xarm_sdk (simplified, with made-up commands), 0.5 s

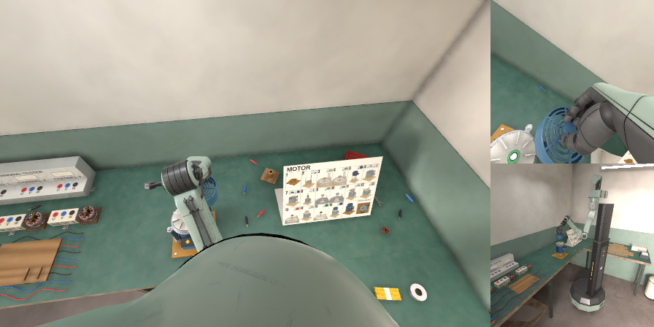R 451 254 319, -2 -1 -100, 98 17 -2, 21, tips 19 29 149, 31 66 150, 8 72 150, -13 52 67. Base. Head 12 54. Camera 101 14 988, 57 12 -81, 20 -98 0
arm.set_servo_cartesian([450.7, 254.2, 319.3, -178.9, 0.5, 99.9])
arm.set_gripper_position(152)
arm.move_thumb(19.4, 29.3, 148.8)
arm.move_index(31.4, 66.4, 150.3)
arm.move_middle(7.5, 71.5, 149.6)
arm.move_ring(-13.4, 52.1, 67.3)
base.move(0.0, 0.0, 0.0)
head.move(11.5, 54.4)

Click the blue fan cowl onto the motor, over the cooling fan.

arm.set_servo_cartesian([384.8, 296.2, 312.8, -178.2, 0.3, 107.1])
arm.set_gripper_position(42)
arm.move_thumb(21.2, 45.8, 144.9)
arm.move_index(29.5, 58.7, 147.4)
arm.move_middle(7.3, 63.7, 146.0)
arm.move_ring(-13.4, 51.8, 68.0)
head.move(11.4, 54.4)
